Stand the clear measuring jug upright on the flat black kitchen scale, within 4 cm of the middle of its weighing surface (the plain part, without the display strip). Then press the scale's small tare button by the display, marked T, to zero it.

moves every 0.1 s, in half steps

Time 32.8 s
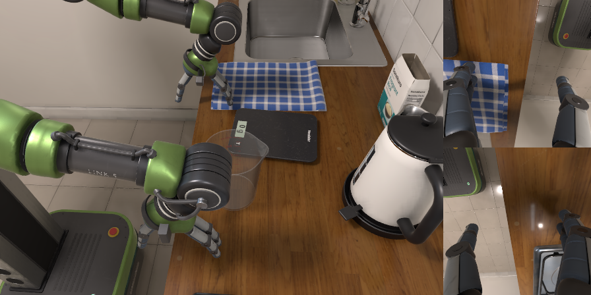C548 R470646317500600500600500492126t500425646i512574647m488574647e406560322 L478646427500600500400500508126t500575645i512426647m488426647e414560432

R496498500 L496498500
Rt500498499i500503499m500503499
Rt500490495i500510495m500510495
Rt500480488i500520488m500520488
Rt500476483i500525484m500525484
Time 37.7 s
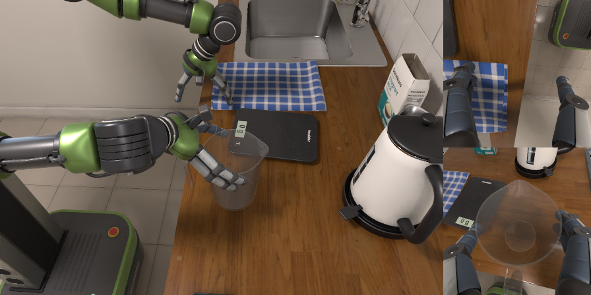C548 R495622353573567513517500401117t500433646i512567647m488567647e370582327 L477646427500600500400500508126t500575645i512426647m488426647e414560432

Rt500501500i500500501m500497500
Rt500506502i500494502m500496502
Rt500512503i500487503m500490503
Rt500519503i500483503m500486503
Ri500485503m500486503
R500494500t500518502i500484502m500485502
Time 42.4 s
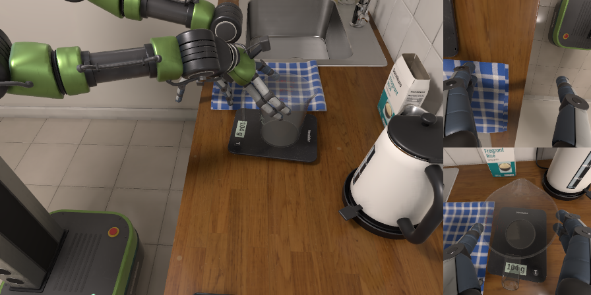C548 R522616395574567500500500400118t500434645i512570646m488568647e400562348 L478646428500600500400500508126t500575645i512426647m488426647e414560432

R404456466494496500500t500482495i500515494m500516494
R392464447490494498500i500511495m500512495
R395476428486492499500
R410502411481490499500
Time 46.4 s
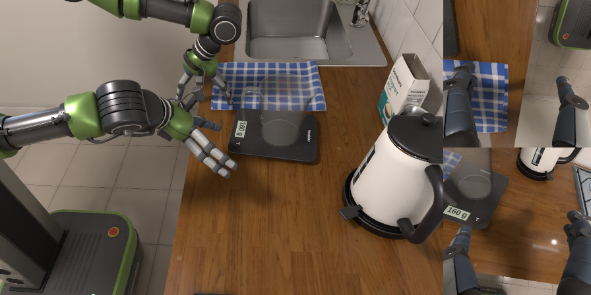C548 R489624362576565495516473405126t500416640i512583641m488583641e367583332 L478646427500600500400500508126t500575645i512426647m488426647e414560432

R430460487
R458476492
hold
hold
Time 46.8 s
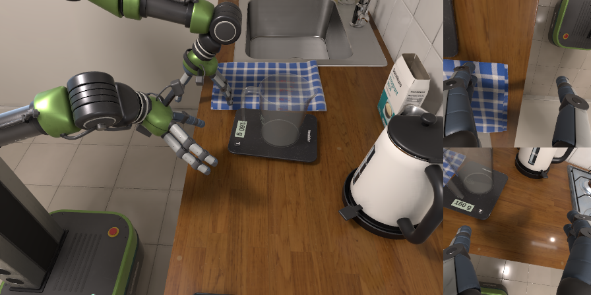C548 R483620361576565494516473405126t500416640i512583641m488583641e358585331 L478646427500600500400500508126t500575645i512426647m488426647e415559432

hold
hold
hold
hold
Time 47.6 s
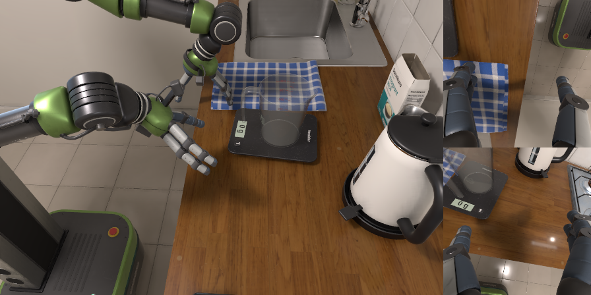C548 R482621361576565494516473405126t500416640i512583641m488583641e358585331 L478646427500600500400500508126t500575645i512426647m488426647e414559432

R498498499
hold
hold
hold
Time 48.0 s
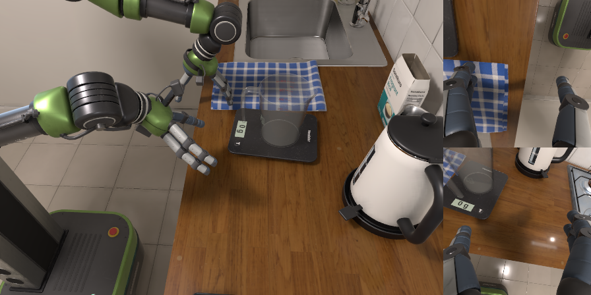C548 R482621361576565494516473405126t500416640i512583641m488583641e358585331 L478646427500600500400500508126t500575645i512426647m488426647e414559432

done
